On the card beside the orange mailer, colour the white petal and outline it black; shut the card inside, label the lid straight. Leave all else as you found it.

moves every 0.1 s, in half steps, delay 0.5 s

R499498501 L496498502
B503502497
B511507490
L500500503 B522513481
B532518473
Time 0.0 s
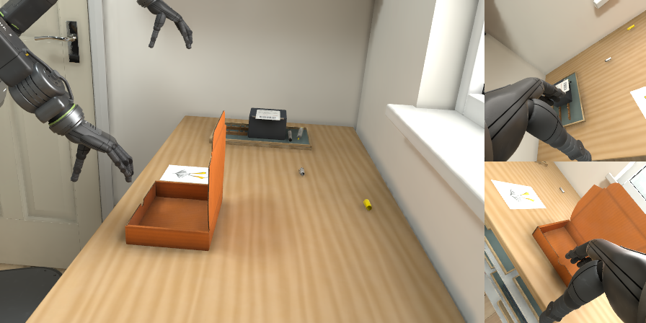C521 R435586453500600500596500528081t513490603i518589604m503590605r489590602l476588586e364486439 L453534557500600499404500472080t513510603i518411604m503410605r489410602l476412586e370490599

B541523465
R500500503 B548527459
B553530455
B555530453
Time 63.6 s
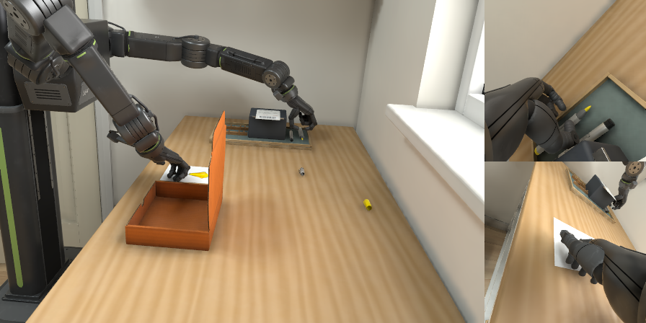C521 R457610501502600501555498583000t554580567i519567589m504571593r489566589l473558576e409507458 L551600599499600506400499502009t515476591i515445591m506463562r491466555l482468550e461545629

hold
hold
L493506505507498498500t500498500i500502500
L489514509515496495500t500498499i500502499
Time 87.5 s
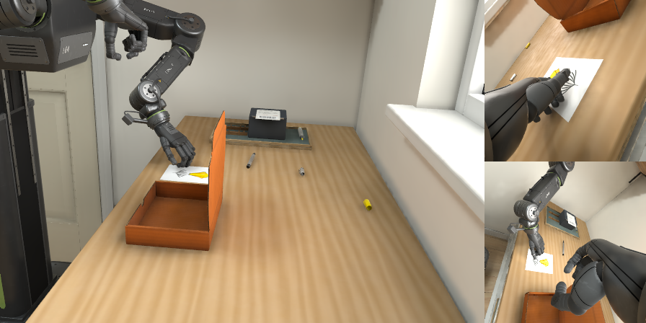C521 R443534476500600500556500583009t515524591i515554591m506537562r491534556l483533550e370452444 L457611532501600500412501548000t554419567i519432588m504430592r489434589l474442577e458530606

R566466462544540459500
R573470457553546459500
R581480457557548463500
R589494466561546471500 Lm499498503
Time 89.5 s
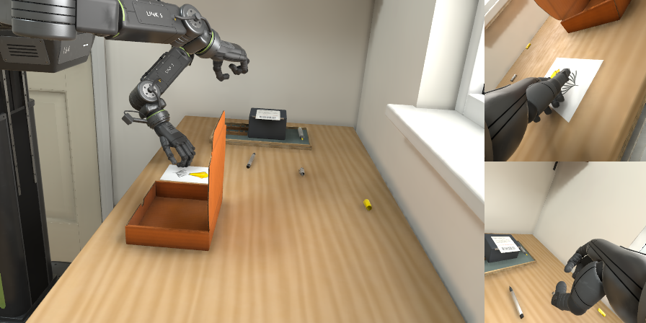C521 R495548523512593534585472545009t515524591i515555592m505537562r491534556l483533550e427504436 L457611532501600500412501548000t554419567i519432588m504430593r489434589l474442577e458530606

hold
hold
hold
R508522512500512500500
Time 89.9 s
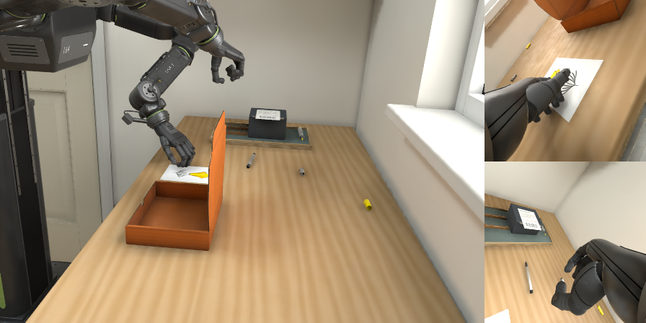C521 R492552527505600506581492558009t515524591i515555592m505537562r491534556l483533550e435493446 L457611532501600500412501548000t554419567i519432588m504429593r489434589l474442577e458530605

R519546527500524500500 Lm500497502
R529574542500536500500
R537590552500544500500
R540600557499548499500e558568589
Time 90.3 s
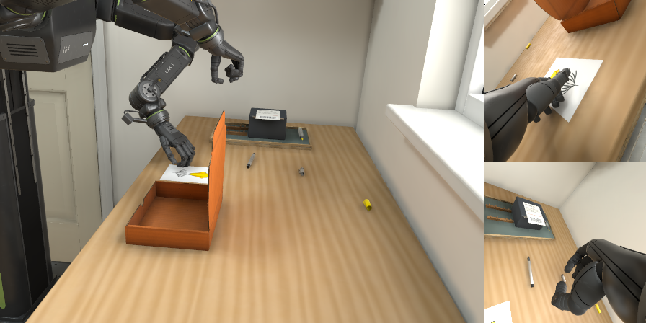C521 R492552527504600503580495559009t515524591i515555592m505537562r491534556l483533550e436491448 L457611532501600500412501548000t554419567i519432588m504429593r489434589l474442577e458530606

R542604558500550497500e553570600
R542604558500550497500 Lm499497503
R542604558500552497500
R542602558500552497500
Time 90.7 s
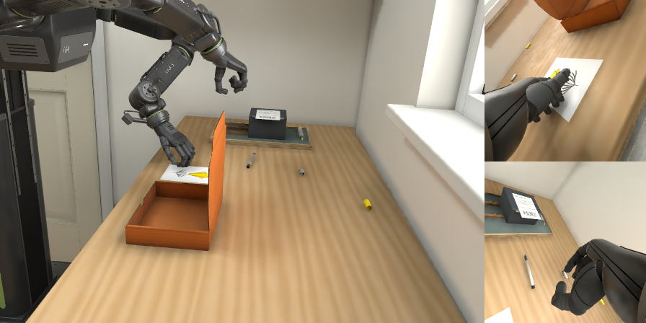C521 R497564533504600502590496543009t515524591i515555592m505537562r491534556l483533550e443498456 L457611532501600500412501548000t554419567i519432588m504429593r489434589l474442577e458530606

R539598556500550497500
R533584548500542497500e499572606
R526566537500532497500e494556591
R515540522500520497500
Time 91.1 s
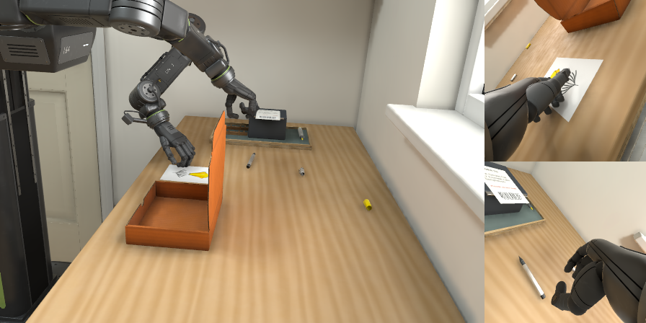C521 R505583543504600500599496513009t515524591i515555592m505537562r491534556l483533550e452511475 L457611532501600500412501548000t554419567i519432588m504429593r489434589l474442577e458530605

hold
hold
hold
hold
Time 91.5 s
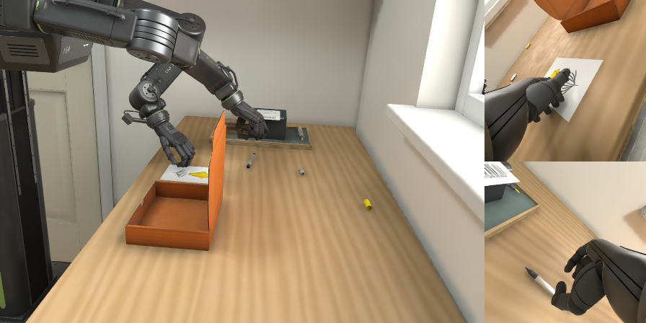C521 R512598552504600499599496486009t515524591i515555592m505537562r491534556l483533550e453525494 L457611532501600500413501548000t554419567i519432588m504429593r489434589l474442577e458530605

Lm500498503
hold
R499500499
hold
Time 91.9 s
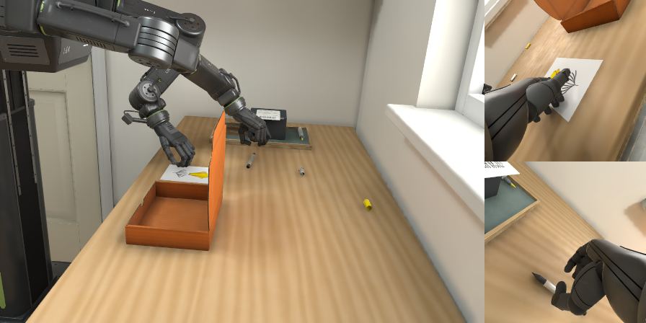C521 R513601553505600499598495482009t515524591i515555592m505537562r491534556l483533550e452527497 L457611532501600500413501548000t554419567i519432588m504429593r489434589l474442577e458530606

hold
R499516499e495520503
R496534499e489540504
R496544499e485552505
R496542499e485552505
R497534500e486542507
R499528499e489532506
Re492520506
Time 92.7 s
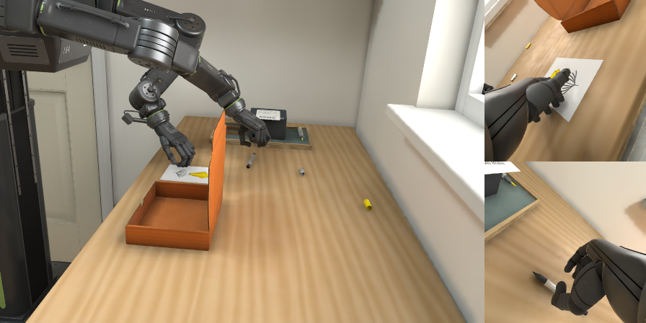C521 R512604553505600499598495482009t515524591i515555592m505537562r491534556l483533550e451530498 L457610532501600500412501548000t554419567i519432588m504429593r489434589l474442577e458530606

R500506500 Lm499498502
hold
Rt500502501i500497500
Rt500504500i500495500
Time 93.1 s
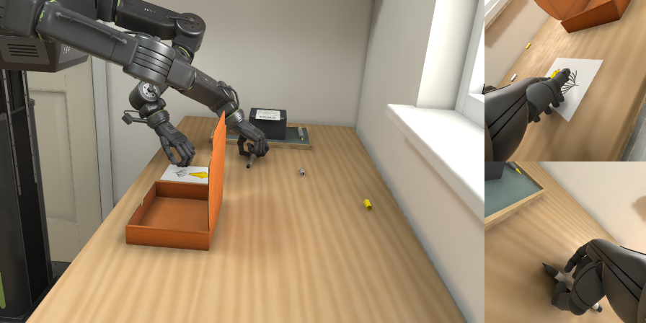C521 R512611553505600499598495482009t515524591i515555592m505537562r491534556l483533550e449538498 L457610532501600500412501548000t554419567i519432588m504429593r489434589l474442577e458530606

hold
R499504499t500503501i500495501
Ri500496501
Rt500501501i500496501
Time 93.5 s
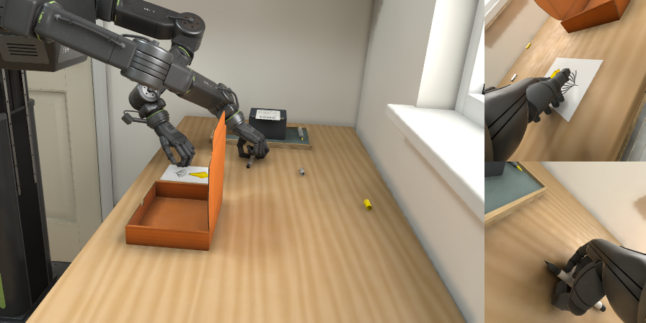C521 R512611553505600499598495482009t515525590i515554591m505537562r491534556l483533550e448538499 L457611532501600500412501548000t554419567i519432588m504429593r489434589l474442577e458530605

Rt500498500i500499500
Rt500501498i500497498m500500498r500500498l500500498
Rt500503498i501496497m500500497
Rt500503499r500500497
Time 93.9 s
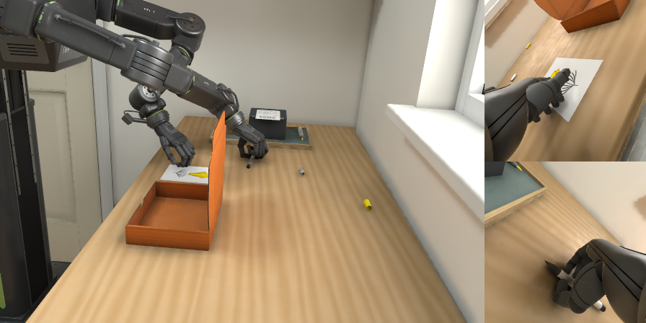C521 R512611553505600499598495482002t515528590i515549592m505537562r491534556l483533550e448538498 L457611532501600500412501548000t554419567i519432588m504429593r489434589l474442577e458530605

Rt500504499i500496499m500500497l501500498 Lm500499503
Rt500503500r500500498
hold
Rm500500497r500500498l500500498
Rt501504499i501496499r500500498
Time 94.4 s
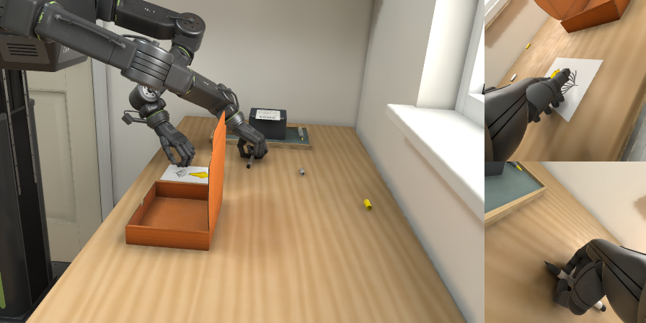C521 R512611553505600499598495482002t515528589i516548590m505537560r491534554l482533549e448539498 L457611532501600500413501548000t554419567i519432588m504429593r489434589l474442577e458530605

R500496500r500500498l500500498
R499486499t501505499i501495499m500500498r500500498l500501498
R497470495499496499500r500501498
R493456486496490499500 Lm499498502
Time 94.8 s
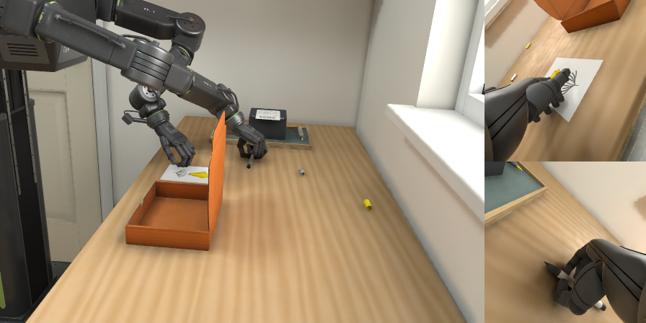C521 R512611553505600499598495482001t515528589i516547591m505537557r492534552l483533547e448539498 L457610532501600500412501548000t554419567i519432588m504429593r489434589l474442577e458529605

R485462468490476496500t500506498i501494497m500501499r500501499l500501499
R479474452484464497500
R475486441480456496500e505466425
R473488436480454496500t501506498r500501499l500501499
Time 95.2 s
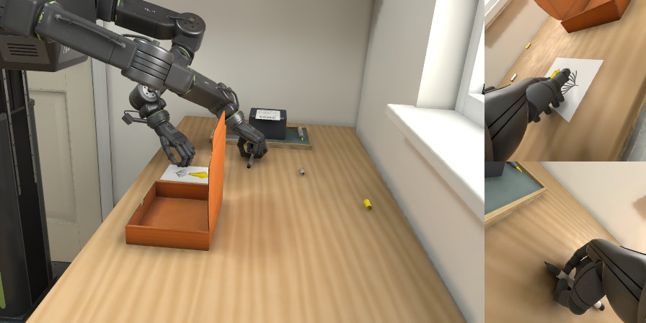C521 R512609552505600499598495483001t515529590i516547592m505537554r492534549l482534544e449537497 L457610532501600500412501548000t554419567i519432588m504430593r489434589l474442577e458529605

R473488436480452496500
R472490435478452494500
R472490435480452493500
R472490435481454491500e481466425
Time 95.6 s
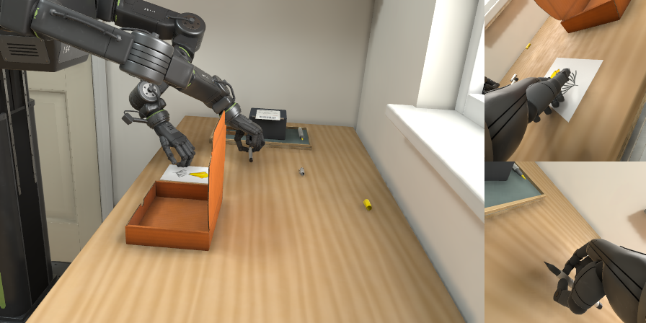C521 R509603545509599491600491502001t514529590i516547592m505538553r492535548l482534543e450532485 L457611532501600500413501548000t554419567i519432588m504429593r489434589l474442577e458530605

R472490435482454490500e477468426
R472492435482452490500e473470428
R472492435484452488500e469472430
R472492435485454487500e465476431
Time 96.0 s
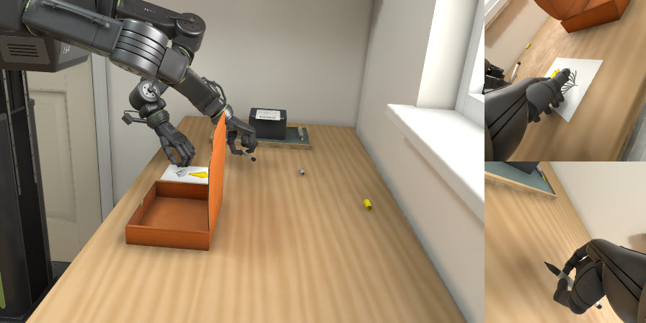C521 R505601533518597482594489533001t515529590i516547592m505538553r492535547l482535543e449526471 L457611532501600500412501548000t554419567i519432588m504429593r489434589l474442577e458530606

R472490435486454485500e461478433 Lm500498503
R473492436486454485500
R475502443487460488500
R482514454490468491500
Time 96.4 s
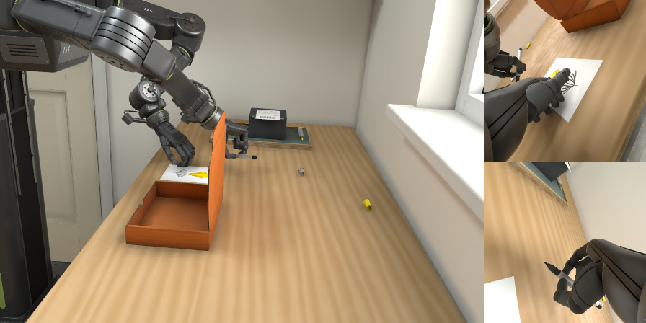C521 R501599521531593479579488560001t515529590i516547592m505538553r492535547l482535543e444520457 L457611532501600500412501548000t554419567i519432588m504429593r489434589l474442577e458530606

R487526472494480495500
R495532488497490497500
R497524497
R500512500
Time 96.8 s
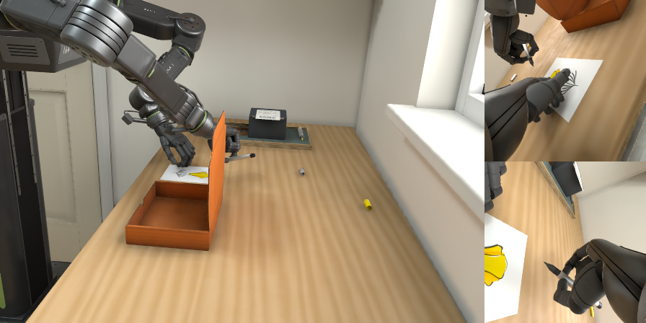C521 R496598509545587482557487581001t515529590i516547592m505538553r492535547l482535543e436517445 L457611532501600500412501548000t554419567i519432588m504429593r489434589l474442577e458530606

hold
hold
Lm500497502
hold
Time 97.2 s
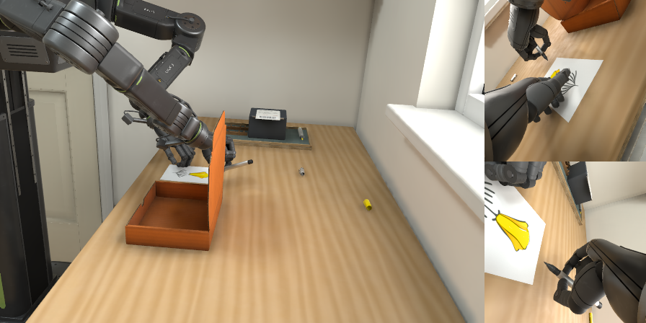C521 R495603506549586484549488586001t515529590i516547592m505538553r492535547l482535543e433521442 L457611532501600500412501548000t554419567i519432588m504430593r489434589l474442577e458530606

hold
R500498503
hold
hold
R499498501
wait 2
R479502511 Lm501498503
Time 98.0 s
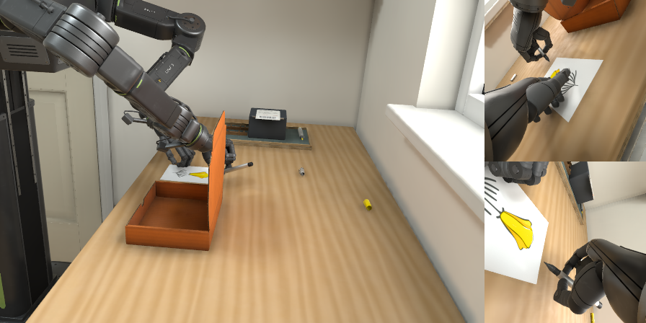C521 R495603506549586484549488586001t515529590i516547592m505538553r492535547l482535543e433521442 L457611532501600500412501548000t554419567i519432588m504429593r489434589l474442577e458530606

R459504522
R442506529
R438506531e496514499 Lm500497503
R441506530t502506498r500501499e499512501
R448506529
R466508518
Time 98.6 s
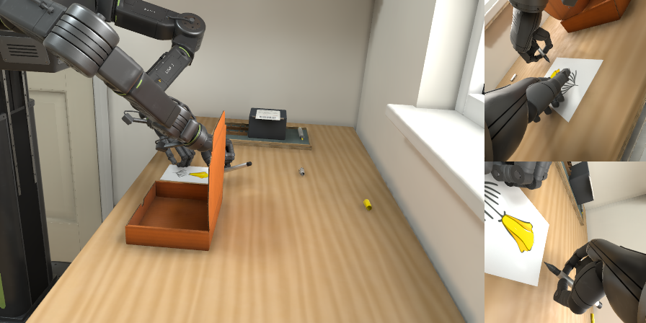C521 R492604507549586483550488586001t515529590i516547592m505538553r492535547l482535543e433522442 L457611532501600500412501548000t554419567i519432588m504429593r489434589l474442577e458530606

R484508509
R495508503
R497508500 Lm499497503
R500504497
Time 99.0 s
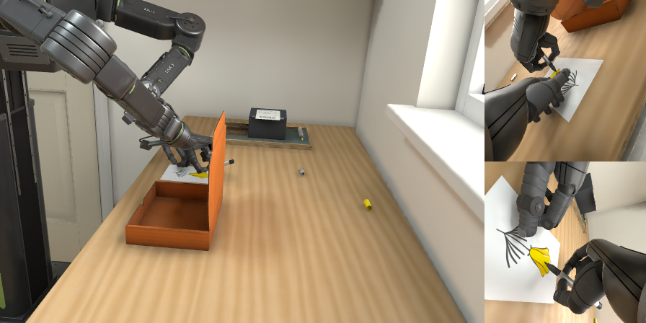C521 R482605513549586483550488586001t515529590i516547592m505538553r492536547l482535542e432525442 L457611532501600500412501548000t554419567i519432588m504429593r489434589l474442577e458530606

R501502496
R501500496
R504500496
R507500495
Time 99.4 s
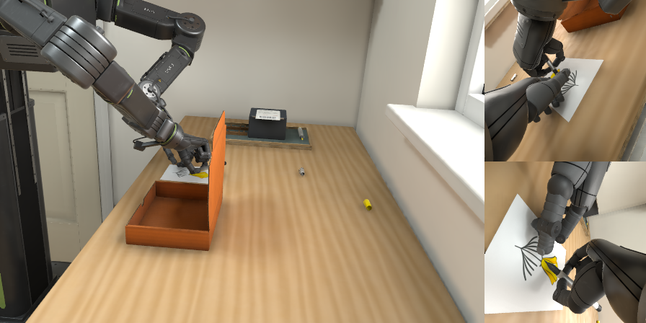C521 R480607514549586484549488586001t516529590i516547592m505538553r492536547l482535542e432526442 L457611532501600500412501548000t554419567i519432588m504429593r489434589l474442577e458530606

R508500497
R510498498
R510498498 Lm500497503
R511498499
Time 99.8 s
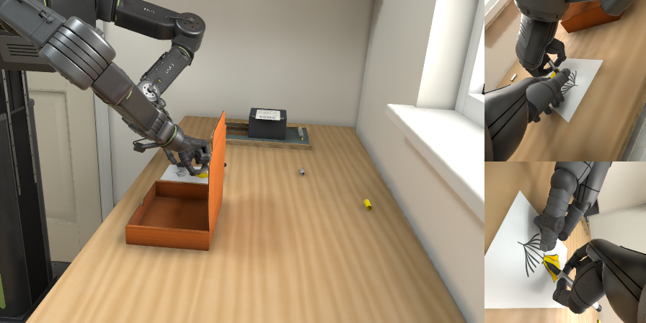C521 R480607513549586484550488586001t516529590i516547592m505538553r492536547l482535542e431526442 L457611532501600500412501548000t554419567i519432588m504429593r489434589l474442577e458530606

R511500499
R511500499
R510500501
R511500499
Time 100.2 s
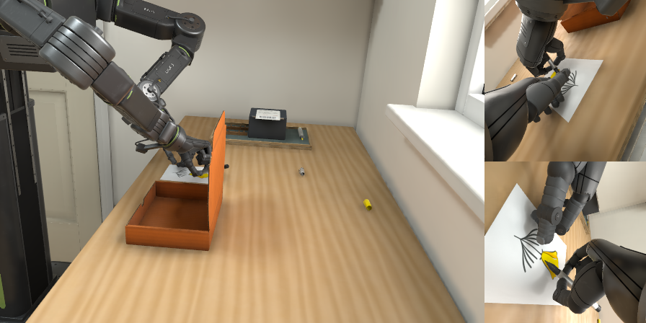C521 R482607512549586484549488586001t516529590i516547592m505538553r492536547l482535542e432526442 L457611532501600500412501548000t554419567i519432588m504429593r489434589l474442577e458530606

R511500499
R511500499
R511500499 Lm500497503
R510500498
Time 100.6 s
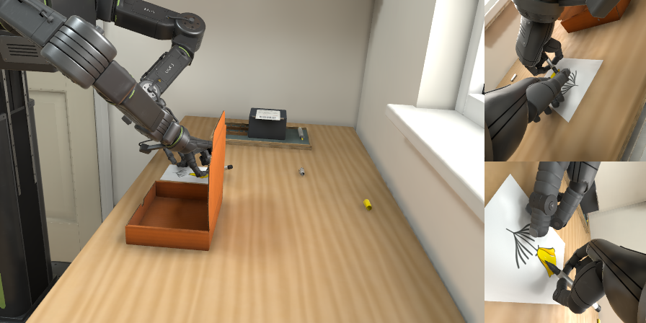C521 R484607512549586484549488586001t516529590i516547592m505538553r492536547l482535542e432526442 L457611532501600500412501548000t554419567i519432588m504429593r489434589l474442577e458530606

R511500496
R508500497
R505498497
R501494499
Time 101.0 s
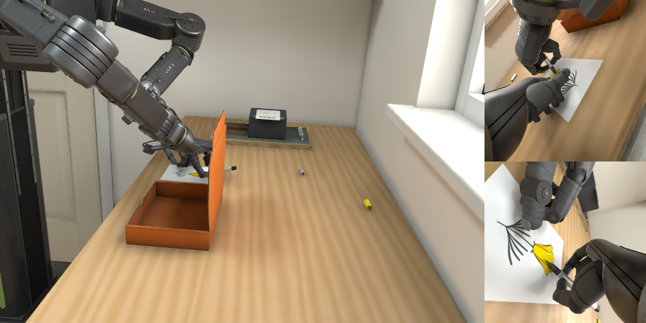C521 R486607511549586484549488586001t516529590i516547592m505538553r492536547l482535542e433526443 L457611532501600500412501548000t554419567i519432588m504429593r489434589l474442577e458530606

R500488500
R504484498
R507484495
R507488495e504486501
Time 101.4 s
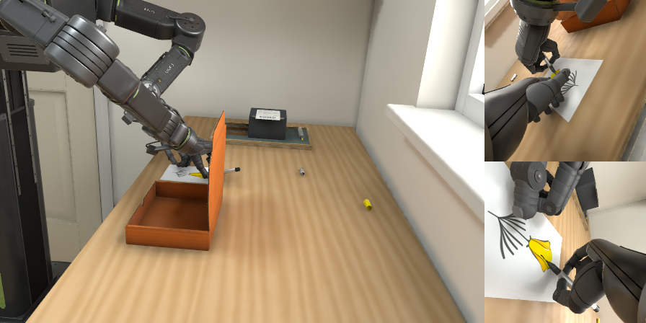C521 R488607511549586484549488586001t516529590i516547592m505538553r492536547l482535542e433526443 L457611532501600500412501548000t554419567i519432588m504429593r489434589l474442577e458530606

hold
hold
hold
R479502508
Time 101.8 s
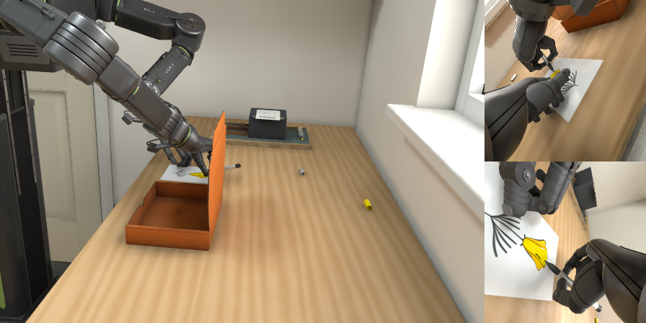C521 R489605510549586484550488586001t516529590i516547592m505538553r492536547l482535542e433524442 L457611532501600500412501548000t554419567i519432588m504429593r489434589l474442577e458530606

R459504517
R447506520 Lm500497502
R449508522
R465508515
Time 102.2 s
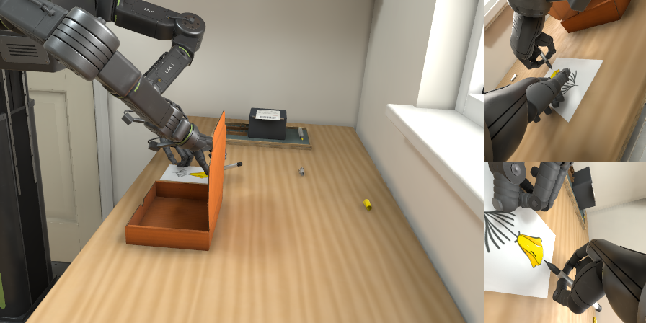C521 R489604510549586484549488586001t516529590i516547592m505538553r492536547l482535542e433523443 L457611532501600500412501548000t554419567i519432588m504429593r489434589l474442577e458530606

R482508508
R496508502
R500508500 Lm500497503
R499504499
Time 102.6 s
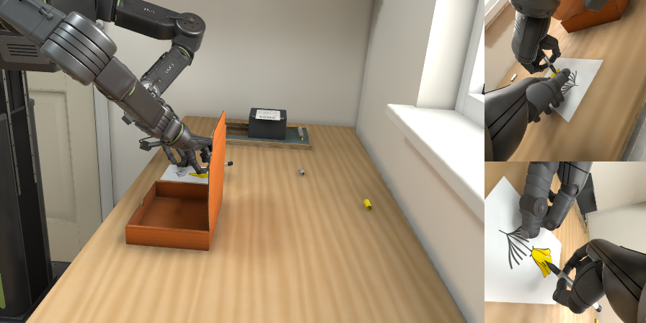C521 R482606513549586483550488586001t516529590i516547592m505538553r492536547l482535542e432525442 L457611532501600500412501548000t554419567i519432588m504429593r489434589l474442577e458530606

R498502496
R498500496
R500500494e501494499
R501498496
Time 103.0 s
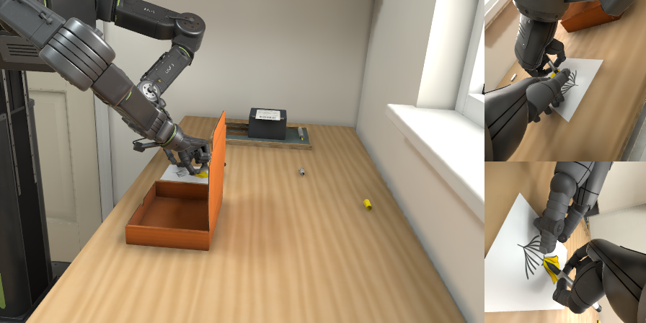C521 R480607513549586483550488586001t516529590i516547592m505538553r492536547l482535542e431527442 L457611532501600500412501548000t554419567i519432588m504429593r489434589l474442577e458530606

R504498496
R508498497
R510500498
R511500499
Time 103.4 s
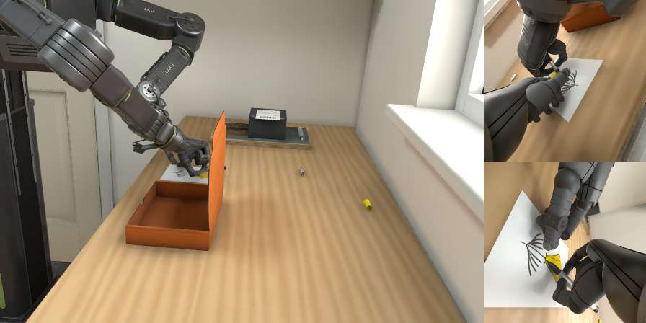C521 R480608512549586484549488586001t516529590i516547592m505538553r492536547l482535542e431527441 L457611532501600500412501548000t554419567i519432588m504429593r489434589l474442577e458530606

R513498498
R513498498
R513498498
R511500499
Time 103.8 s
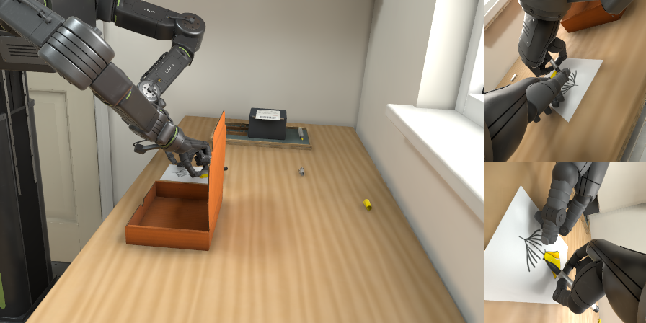C521 R481608512549586484549488586001t516529590i516547592m505538553r492536547l482535542e431526441 L457611532501600500412501548000t554419567i519432588m504429593r489434589l474442577e458530606

R511500499
R510500501
R507498501
R501492501
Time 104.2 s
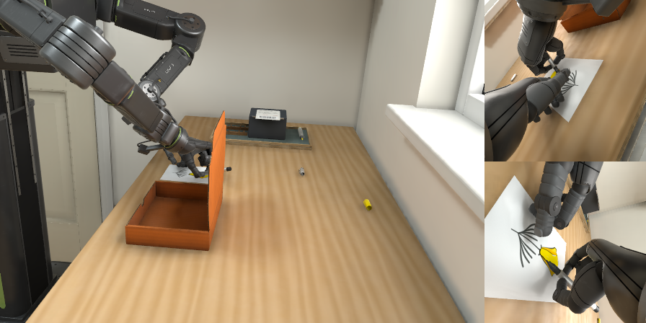C521 R483607511549586484549488586001t516529590i516547592m505538553r492536547l482535542e432526442 L457611532501600500412501548000t554419567i519432588m504429593r489434589l474442577e458530606

R500488500
R504484498
R507484495
R507488495
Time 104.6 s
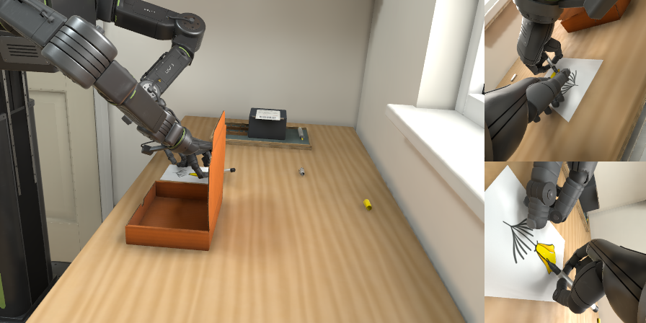C521 R485608511549586484549488586001t516529590i516547592m505538553r492536547l482535542e432526442 L457611532501600500412501548000t554419567i519432588m504429593r489434589l474442577e458530606

hold
hold
hold
R495504503
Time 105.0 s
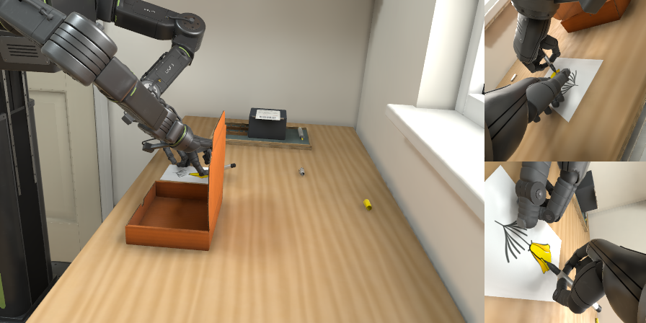C521 R486605511549586484549488586001t516529590i516547592m505538553r492536547l482535542e432524442 L457611532501600500412501548000t554419567i519432588m504429593r489434589l474442577e458530606

R491510508 Lm500498503
R492512506
R496510504
R499508501
R499506501
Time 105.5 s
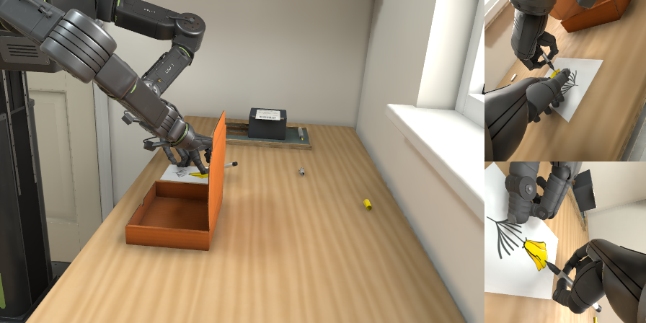C521 R486605510549586484550488586001t516529590i516547592m505538553r492536547l482535542e432524442 L457611532501600500412501548000t554419567i519432588m504429593r489434589l474442577e458530606

R500504500
R501502501
R506500500 Lm500497503
R510498498e506494505
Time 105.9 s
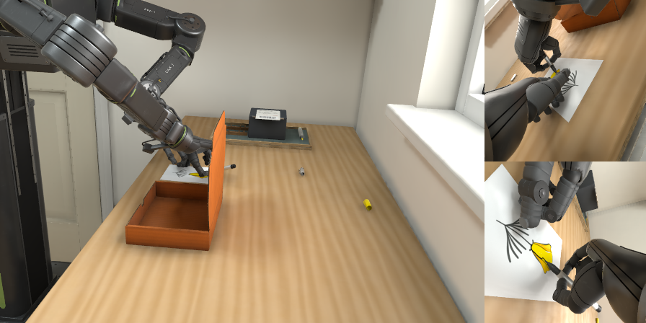C521 R486607511549586483550488586001t516529590i516547592m505538553r492536547l482535542e432526442 L457611532501600500412501548000t554419567i519432588m504429593r489434589l474442577e458530606

R511498496e506494505
R511498496e504496504
R510500495e503498503 Lm499497503
R511498494
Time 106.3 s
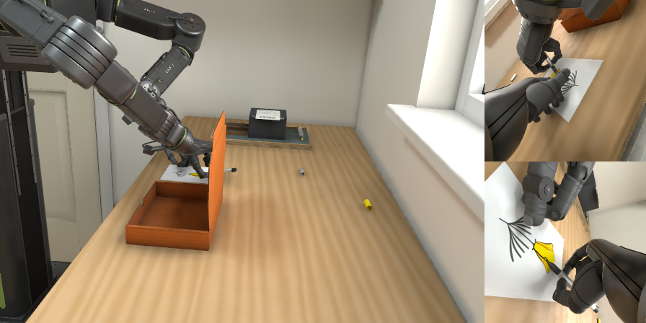C521 R486608511549586484549488586001t516529590i516547592m505538553r492536547l482535542e432526442 L457611532501600500412501548000t554419567i519432588m504429593r489434589l474442577e458530606

R511500494
R510498495 Lm500497503
R507498498
R506498500
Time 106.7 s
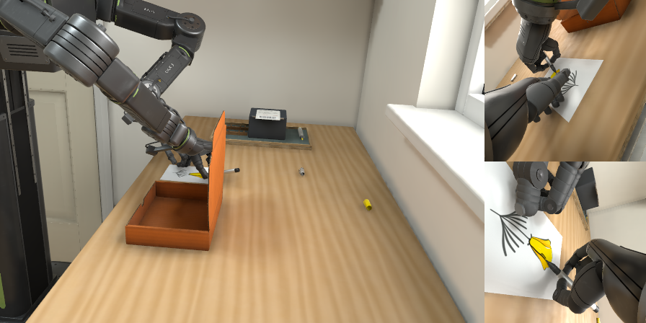C521 R488607510549586484549488586001t516529590i516547592m505538553r492536547l482535542e433525443 L457611532501600500412501548000t554419567i519432588m504429593r489434589l474442577e458530606

R506500500
R504500501
R503500503
R502498507
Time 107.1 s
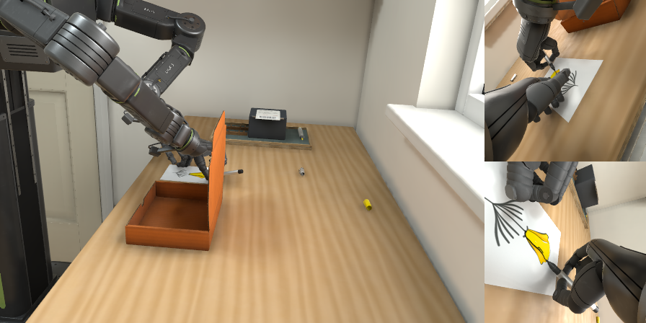C521 R490607509549586484549488586001t516529590i516547592m505538553r492536547l482535542e433525443 L457610532501600500412501548000t554419567i519432588m504429593r489434589l474442577e458530606

R502498510
R501498511
R502500513
R504500514
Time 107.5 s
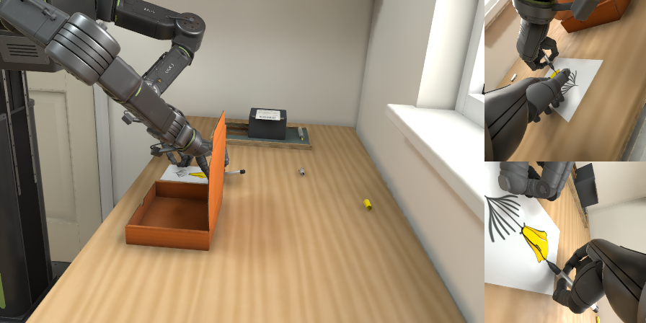C521 R491608509549586484550488586001t516529590i516547592m505538553r492536547l482535542e433525443 L457610532501600500412501548000t554419567i519432588m504429593r489434589l474442577e458530606

R504500511
R501498511
R499498510
R498498509
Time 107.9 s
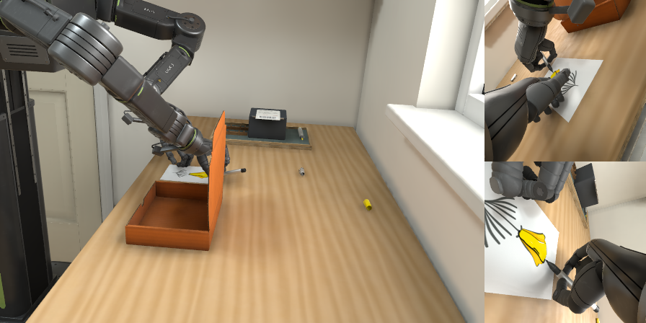C521 R492607510549586484549488586001t516529590i516547592m505538553r492536547l482535542e434525445 L457610532501600500412501548000t554419567i519432588m504429593r489434589l474442577e458530606

R499494504
R500490503
R504484498
R507482495
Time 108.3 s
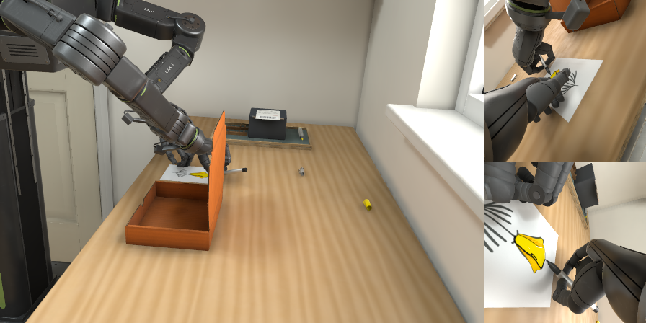C521 R492607512549586483550488586001t516529590i516547592m505538553r492536547l482535542e435525446 L457610532501600500412501548000t554419567i519432588m504429593r489434589l474442577e458530606

hold
Lm500496502
R501498501
hold
